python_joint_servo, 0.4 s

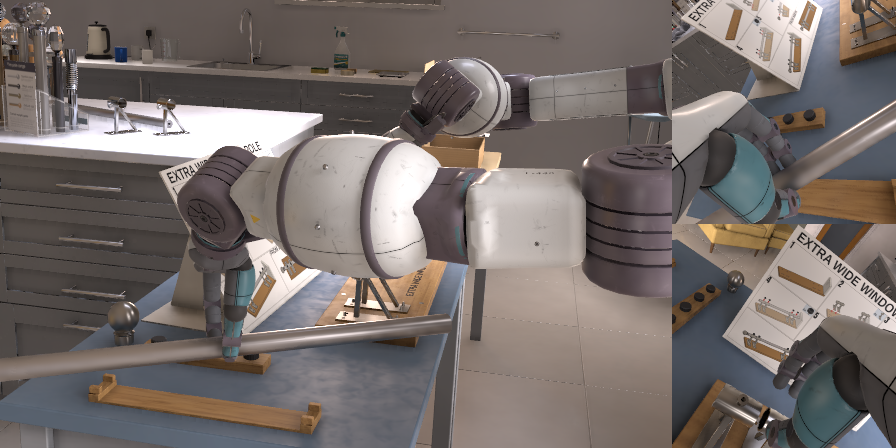R joints 105 32 -80 117 45 -93 80, 687 19 169, -1 0 -100, 100 0 -1, 36, tips 21 30 153, 34 86 155, 9 87 154. L joints 101 62 -78 80 110 -60 -51, 792 411 99, 0 1 -100, -50 86 1, 22, tips 22 -37 153, 34 -79 154, 9 -79 154. Torso joints 435. Base. Camera 423 1382 533, 22 -94 -26, -97 -24 3
right.servo_j([1.826, 0.555, -1.393, 2.041, 0.791, -1.615, 1.394])
right.gripper.move(0.036)
right.move_thumb(0.021, 0.030, 0.153)
right.move_index(0.034, 0.086, 0.155)
right.move_middle(0.009, 0.087, 0.154)
left.servo_j([1.755, 1.077, -1.357, 1.390, 1.922, -1.050, -0.886])
left.gripper.move(0.022)
left.move_thumb(0.022, -0.037, 0.153)
left.move_index(0.034, -0.079, 0.154)
left.move_middle(0.009, -0.079, 0.154)
torso.move(0.435)
base.move(0.000, 0.000, 0.000)

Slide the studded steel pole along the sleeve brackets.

right.servo_j([1.826, 0.556, -1.393, 2.042, 0.790, -1.616, 1.394])
right.move_index(0.034, 0.087, 0.155)
right.move_middle(0.009, 0.086, 0.154)
left.servo_j([1.797, 1.245, -1.420, 1.667, 1.656, -0.867, -0.293])
left.gripper.move(0.007)
left.move_thumb(0.024, -0.061, 0.145)
left.move_index(0.032, -0.068, 0.150)
left.move_middle(0.008, -0.067, 0.149)
